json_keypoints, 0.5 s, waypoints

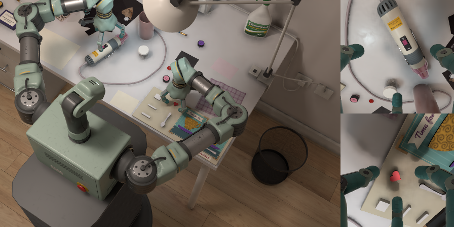R 479 -103 43, -1 0 -100, -100 3 1, 58, tips 0 -37 146, 32 19 146, -32 18 146. L 525 275 138, 0 0 -100, 26 97 0, 105, tips 0 61 147, 53 -30 147, -53 -30 146. Base. Camera -383 -464 1678, 43 19 -88, 53 -85 8
{"right": {"points": [479.7, -103.4, 162.8, 518.2, -104.5, 42.6, 439.9, -102.4, 43.1], "thumb": [0.0, -37.4, 146.3], "index": [32.1, 18.9, 146.3], "middle": [-31.9, 18.5, 146.4]}, "left": {"points": [524.7, 275.5, 258.0, 540.7, 335.7, 137.8, 508.5, 214.6, 138.3], "thumb": [0.0, 60.5, 147.1], "index": [52.6, -30.2, 146.6], "middle": [-52.7, -30.2, 146.5]}, "base": [0.0, 0.0, 0.000]}

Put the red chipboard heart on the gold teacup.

{"right": {"points": [479.7, -102.9, 154.6, 508.4, -103.0, 34.4, 449.3, -102.9, 34.8], "thumb": [0.0, -26.4, 146.3], "index": [22.1, 12.9, 146.3], "middle": [-21.9, 12.5, 146.4]}, "left": {"points": [524.7, 275.5, 258.0, 540.6, 335.4, 137.8, 508.5, 214.7, 138.2], "index": [52.4, -29.9, 146.7], "middle": [-52.3, -30.1, 146.5]}}
